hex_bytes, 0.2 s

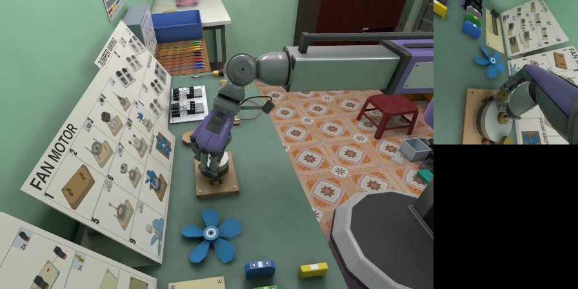R -37 451 449, -15 99 8, -49 0 -87, 20, tips 15 29 122, 24 64 123, 7 64 123, -9 32 79, -19 32 70. Base. Camera 538, -4 65 76, 100 7 0

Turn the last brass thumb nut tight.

80A80480A8D9809CDEF1D80B8377DF7FA8127FA7F47FB7F88017F47EC8097FE7EC800800800
